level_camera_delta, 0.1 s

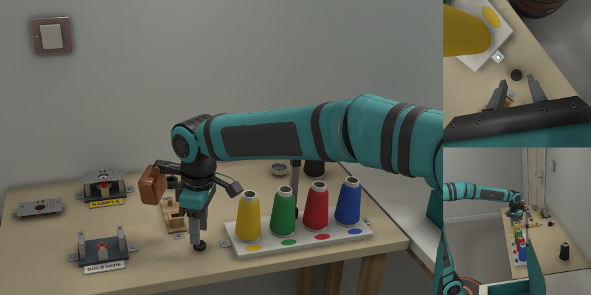R -42 687 910, 0 100 0, -26 0 -97, 42. Camera 734, 1 47 88, 100 -1 0

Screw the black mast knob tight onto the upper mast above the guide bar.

R500507500500500500500
